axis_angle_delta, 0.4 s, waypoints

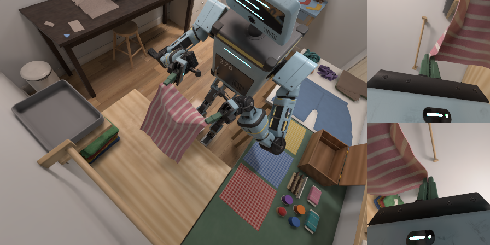R 530 -106 1165, 97 23 11, -11 -1 99, 2. L 534 129 1162, 97 -23 10, 10 -2 -99, 2. Base. Camera 871 219 1709, -42 -24 -87, -69 71 14

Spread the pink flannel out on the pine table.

right position: -0.1 0.1 0.1; rotation: -0.53 -0.82 -0.21 0.2; gripper: 0.0
left position: 0.0 0.2 0.1; rotation: 0.62 -0.16 -0.76 0.2; gripper: 0.0
base: -1.2 -2.3 -0.8
